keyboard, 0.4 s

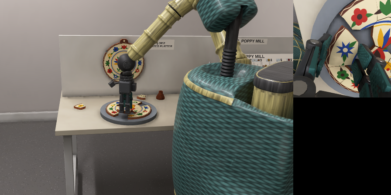R -77 644 1503, 1 100 1, 15 -1 99, 49. Base. Camera 711, 1 36 93, 100 -4 0

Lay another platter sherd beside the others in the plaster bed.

> a10 f11 s7 e1 x6
